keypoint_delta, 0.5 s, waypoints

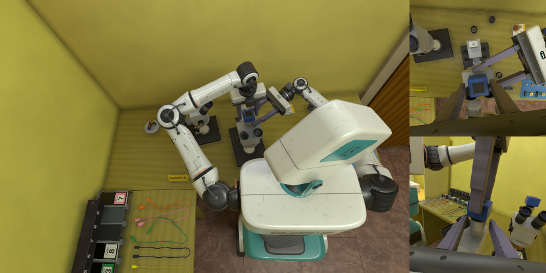R 60 941 558, -86 16 -48, -48 -1 88, 55. L 47 891 552, 1 100 0, 99 -1 17, 60. Base. Camera 1240, -14 88 45, 99 16 0

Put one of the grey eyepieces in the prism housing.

R602500547495540522515557520 L430472456494501506497499491 B500500500
